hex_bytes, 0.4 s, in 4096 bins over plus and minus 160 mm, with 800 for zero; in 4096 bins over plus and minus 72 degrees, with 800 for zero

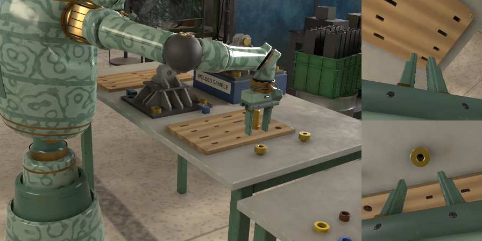R 236 485 1242, -2 100 2, -84 -1 -54, 54. L -267 391 1950, -1 100 1, -66 0 -75, 18. Base. Camera 1376, 1 35 94, 100 -2 0

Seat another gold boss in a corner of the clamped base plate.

92A84E8CE8008117FE82B800800800800800800D68800800800
